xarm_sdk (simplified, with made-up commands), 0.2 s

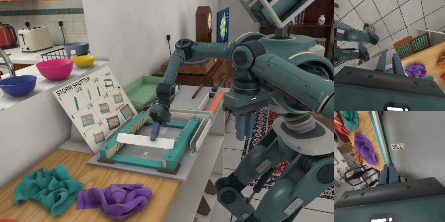R 493 -10 82, 29 65 -70, -29 -64 -71, 4. L 256 330 254, 0 0 -100, 91 41 0, 18. Base. Camera 492 990 616, -5 -92 -39, -100 8 -5
right.set_servo_cartesian([493.4, -10.4, 82.3, -134.5, 0.1, -24.2])
right.set_gripper_position(29)
left.set_servo_cartesian([255.8, 329.9, 254.1, -179.8, 0.0, 114.4])
left.set_gripper_position(138)
base.move(0.0, 0.0, 0.0)

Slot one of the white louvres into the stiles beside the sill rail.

right.set_servo_cartesian([497.6, -1.4, 73.4, -134.5, 0.1, -24.3])
right.set_gripper_position(0)
left.set_servo_cartesian([255.9, 329.9, 254.0, -179.8, -0.1, 114.4])
